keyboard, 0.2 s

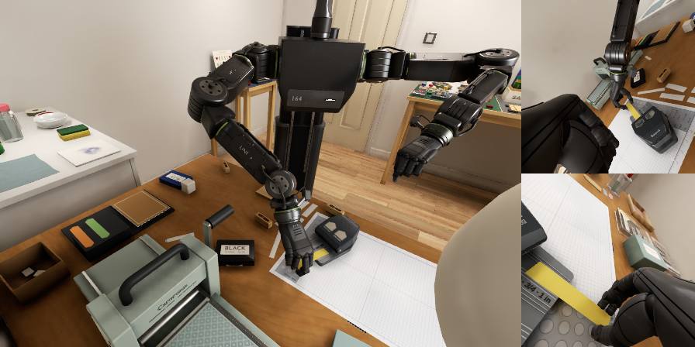R 108 501 394, -4 100 -2, 44 0 -90, 18, tips 12 23 105, 20 53 105, 6 55 105, -8 34 54, -18 33 49. L 355 324 520, -17 98 -10, 84 19 50, 0, tips 18 -37 67, 14 -40 105, 5 -37 63, -9 -34 55, -19 -32 50. Base. Camera 520, 2 53 85, 100 -4 0

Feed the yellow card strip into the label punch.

R> d8 w6 x15 L> a34 f19 s5
